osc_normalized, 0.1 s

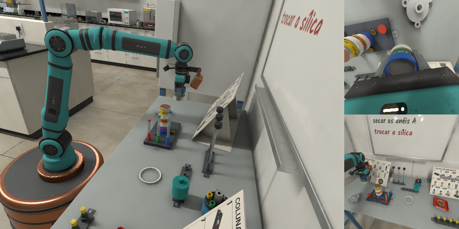R 745 144 160, 0 0 -100, 0 100 0, 59. Camera 855 -831 588, -12 87 -49, 98 18 7

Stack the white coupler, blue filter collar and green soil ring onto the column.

[-0.032, -0.112, 0.068, 0.000, 0.000, 0.000, 0.04]
